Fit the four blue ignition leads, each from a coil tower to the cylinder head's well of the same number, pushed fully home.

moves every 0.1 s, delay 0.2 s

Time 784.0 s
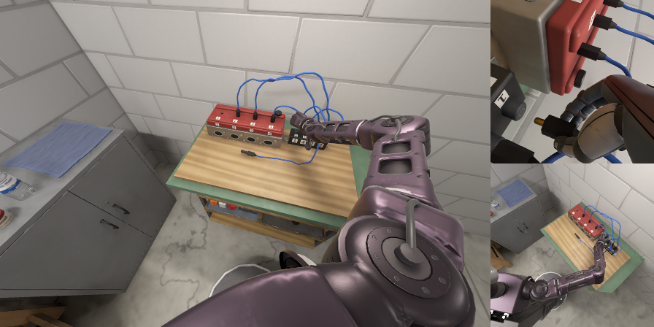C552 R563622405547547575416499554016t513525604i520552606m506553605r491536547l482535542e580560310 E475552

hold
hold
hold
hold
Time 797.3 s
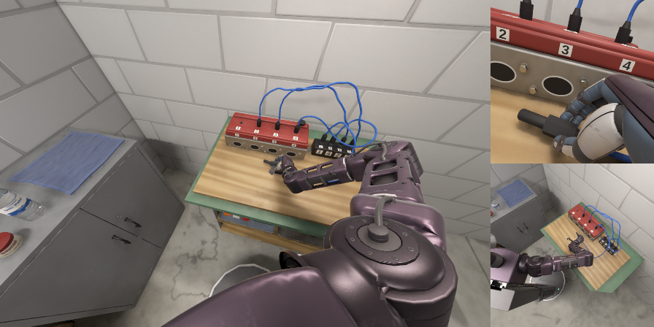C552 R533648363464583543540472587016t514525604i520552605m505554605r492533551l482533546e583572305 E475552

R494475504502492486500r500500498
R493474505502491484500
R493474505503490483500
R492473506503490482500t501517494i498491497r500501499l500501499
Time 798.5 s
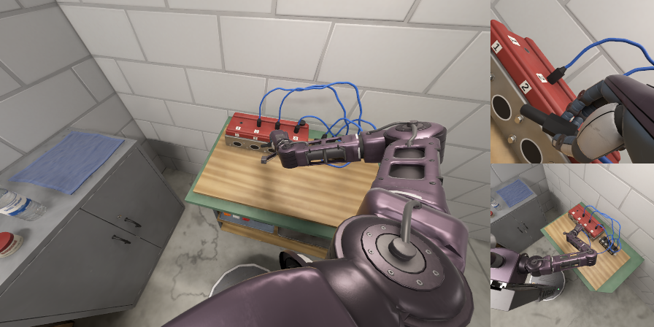C552 R527621370506589546484455588015t516525604i519553605m504553605r492535547l482535543e585560306 E475552

R488483510502490482500
R488483510503490483500
R488483511503490483500t497513496i499491497m501495497r500501500
R487484512503490482500
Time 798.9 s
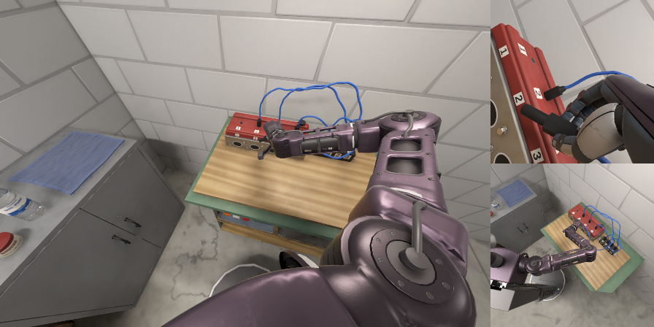C552 R524614374521584550462460583015t516525604i519553605m504553605r491536547l482535543e581557310 E475552

R484485516503490482500
R479488521502490482500e477489516
R474492527502491483500
R470496532503490482500t498515495m499494498
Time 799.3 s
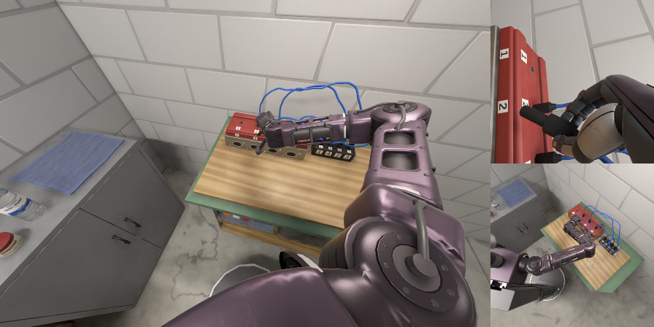C552 R518608380533575557442468575016t515524604i519553605m506553605r491536547l482535543e576554314 E475552

R466499536503490482500t498517494i499489497m499493497
R464500539503490482500t498519493i499488496m499492497
R465500538502491484500t499520493m500491496e450498516
R468503535502491485500t499520493e449500513
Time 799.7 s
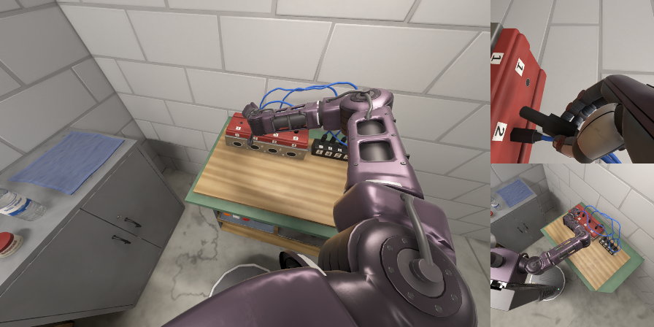C552 R507606394542564565426482565016t515525604i519553606m505553605r491536547l482535543e562551321 E475552

R474504529502493487500
R480506521502494490500
R486506513502496494500
R492506507501497497500
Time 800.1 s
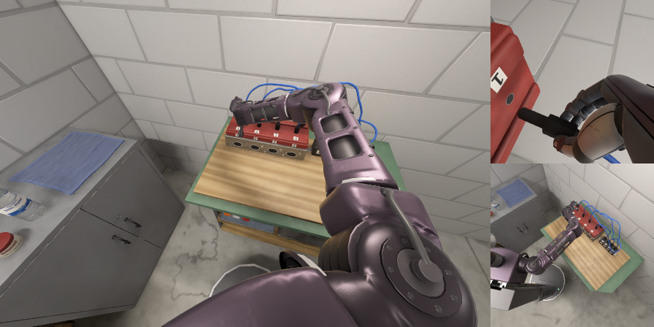C552 R495608408546553571418497557015t514525604i520552606m506553605r491536547l482535543e543552327 E475552

R497504502500499498500t499517495i498490497m499492497
R499502500t499513496i499492497m499493497
hold
hold
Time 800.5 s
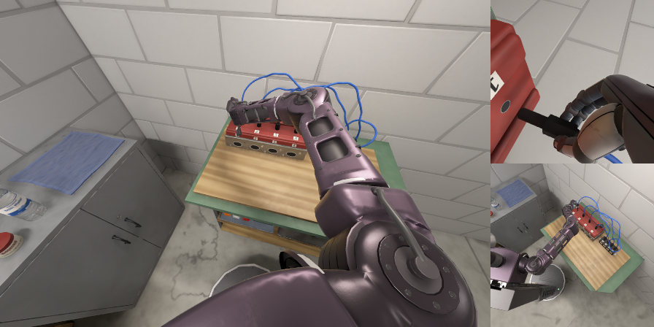C552 R492610411547550573416500554016t513525604i520552606m505554605r491536547l482535543e535554327 E475552

hold
hold
hold
R500499498
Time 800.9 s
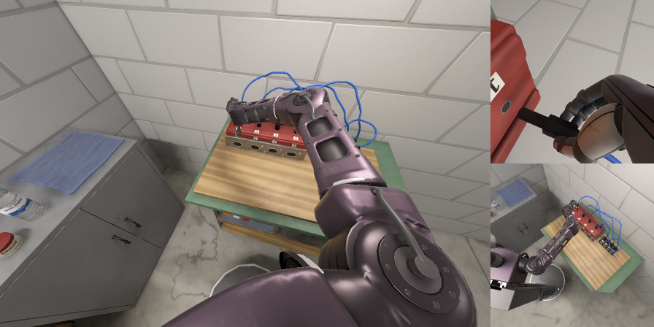C552 R492610411547551573416500554016t513525604i520552605m505554605r491536547l482535543e535555327 E475552

hold
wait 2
R499503498503500499500
R499507498505500499500
R499510498504499499500
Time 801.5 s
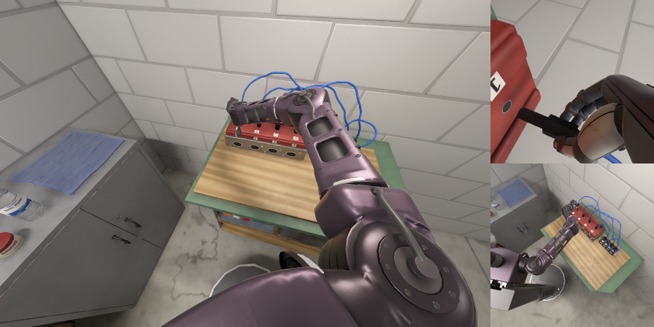C552 R493610411547551573416500554016t513525604i520552605m505554605r491536547l482535543e536555327 E475552

R500509498
R500509498t500514496
R500506498
R499506499
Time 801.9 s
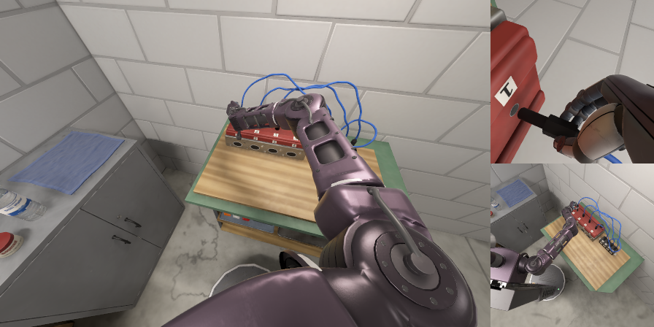C552 R493614411547547575415499553016t513525604i520552605m505554605r491536547l482535543e535558327 E475552

R499505499
hold
hold
hold
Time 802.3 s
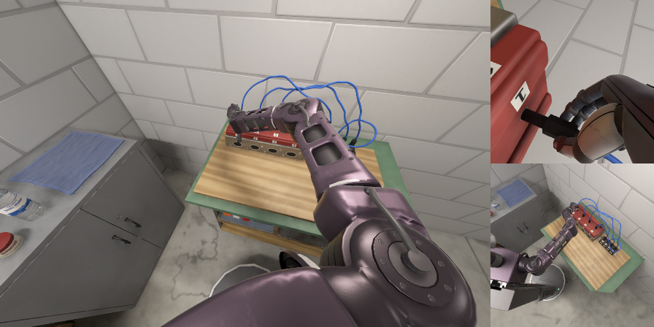C552 R492617411547547575415499553016t514524604i520552605m505554605r491536547l482535543e534560326 E475552

R500500498t502521492i498488496m500490495
R500501498t502523491m500489495
R500503499t502524491i498486495m500488495
R499504499t501523491
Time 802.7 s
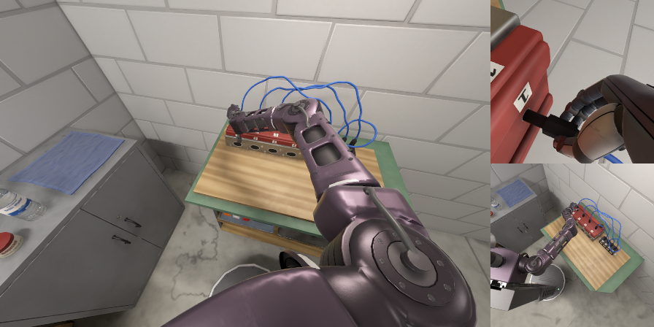C552 R493617411547547575415499553015t514525604i520552605m505553605r491536547l482535543e534561326 E475552

R499505499i497486495
R500507499
R501509499t502526489i497485494m499487494
R501510500t504529487i498483494m498485493
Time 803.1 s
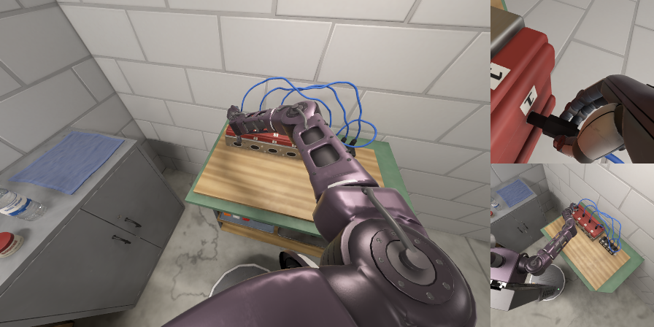C552 R492619411547547575415498553015t514525604i520552605m506553605r491536547l482535543e533562326 E475552

R501510500t504532484i497481492m498484492
R501511500
R501513500
R501514500t507531485
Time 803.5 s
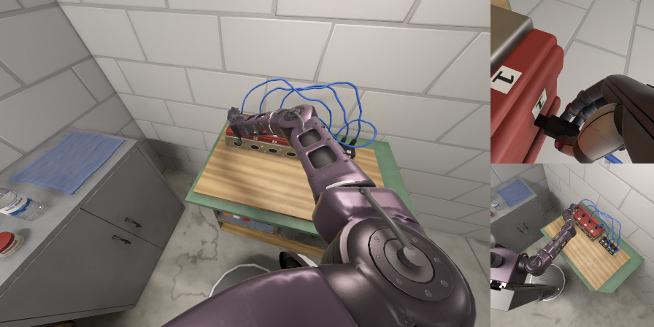C552 R493621412547546575416498554014t512526604i518552605m503553605r491536547l482535543e533564326 E475552

R501517501
R501519501t506531485
R502516502
R502511501
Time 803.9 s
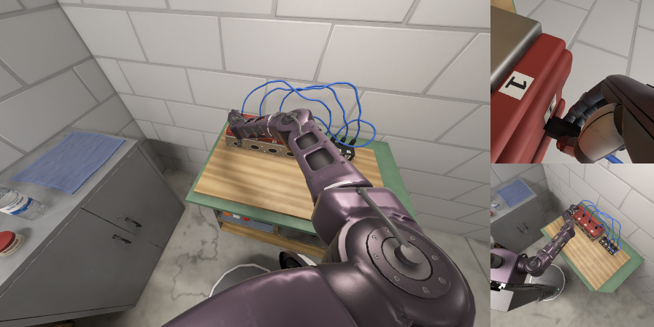C552 R493624412547546575415498553014t511526604i516552605m503553605r491536547l482535543e531567327 E475552

R502510501
hold
hold
hold
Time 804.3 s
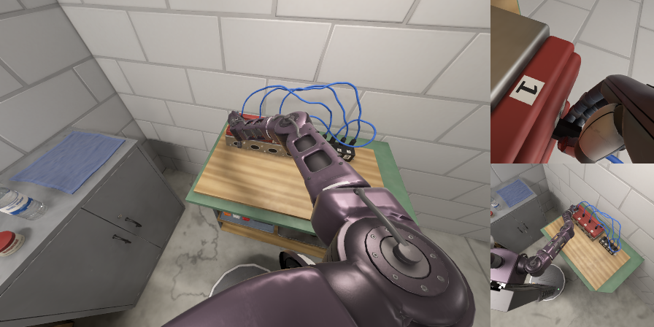C552 R493625412547546576416498553014t509526603i516552605m502553605r491536547l482535543e530568326 E475552

hold
R502507501t507530486i502482493m502485493
R501505500t505522492i502486495m501489495
R501503499t501508498i500495499m500496499
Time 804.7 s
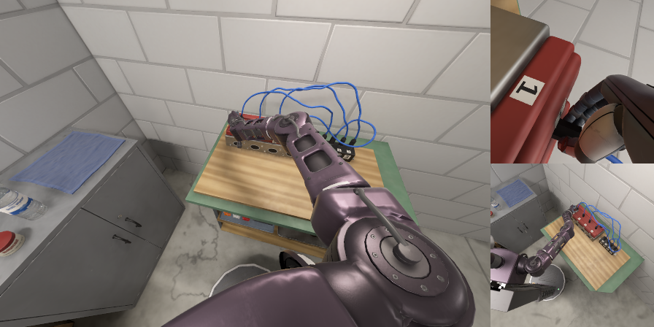C552 R493625412547546576416498553014t509526603i516552605m502553605r491536547l482535543e530568326 E475552

R500501498499500499500t498499500i496501500m499501500e500494502
R501499498t499497500i497503500m499503500
R500498499t499495500i498504500m499504500
R500497498t501493500i501507499m501507500r500498502l500500501
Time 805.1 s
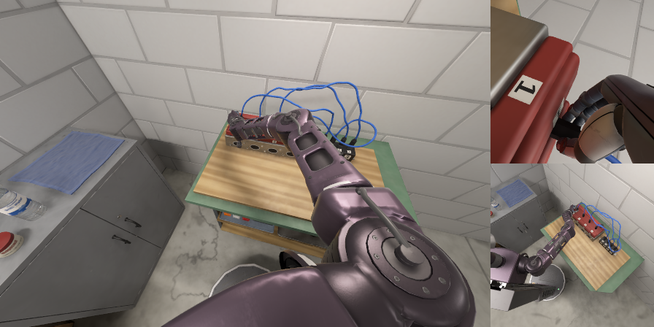C552 R492624411547546575416498553018t510524604i516554606m502555605r491536547l482535543e531567326 E475552

R498495496t502495500i503507499m502506500r500499502l501498503
R496493492i503504500m503502500r500498505l500499503
R493492488t502499501i503501500r500499503
R491488485l501498503
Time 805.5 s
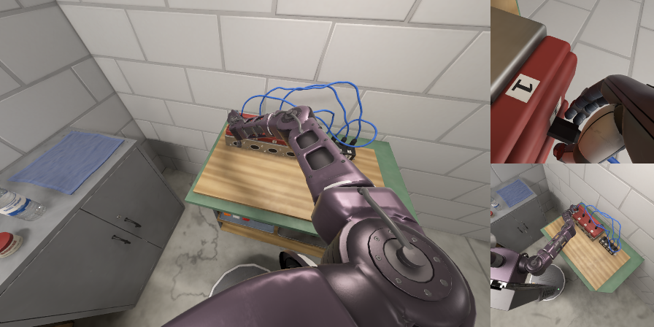C552 R492624410547546575416499554031t511518604i518561605m503562605r491535549l482534545e531565326 E475552

R490485484r500500502l501498503
R492484487
R494487490l500500501
R497492494r500500502l500501501
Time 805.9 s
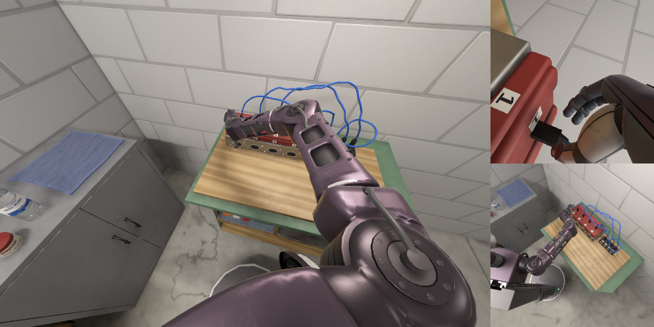C552 R489619405547546575416499553031t512517605i520561605m505561605r492534552l482532548e534561326 E475552

hold
Rr500500502
hold
hold
R499499492
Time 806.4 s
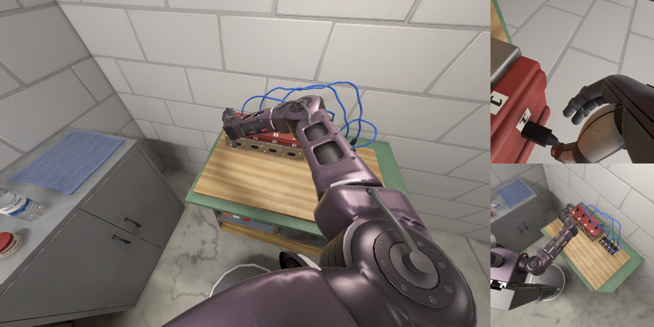C552 R488616403547546575416499554031t512517605i520561605m505561605r492534555l482533550e535559327 E475552

R499498484500498500500
R501497471500496500500
R505497461500495500500e524490499
R512498452500495500500
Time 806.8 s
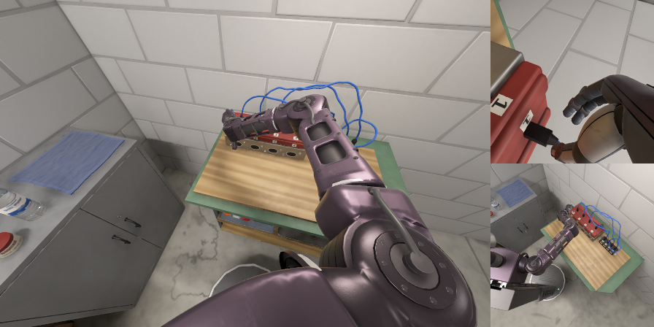C552 R488616399546546576415499552031t512517605i520561605m505561605r492534555l482533550e537558327 E475552

R518500449500494500500
R524502448500493500500
R528504448500493500500e548508485
R530504448500493500500
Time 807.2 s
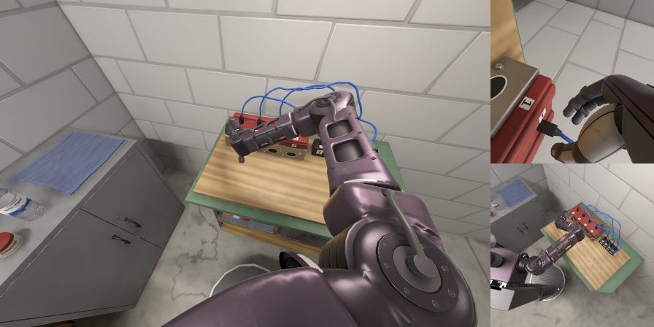C552 R494616379538547580410499544031t512517605i520561605m505561605r492534555l482533550e553556324 E475552

R531504448500493500500e548513477
R531504449500493500500e546511474
R530504449500494499500e545512471
R528503453500494499500
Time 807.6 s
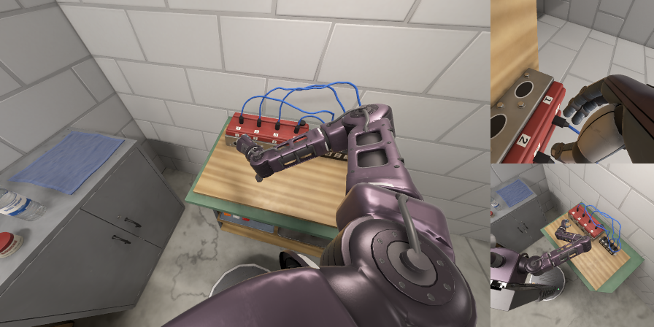C552 R504617361531547583407498536031t512517605i520561605m505561605r492534555l482533550e567559319 E475552

R525503459500495500500
R518503469500496500500e526505476
R511502480500497500500e517503483
R505501490
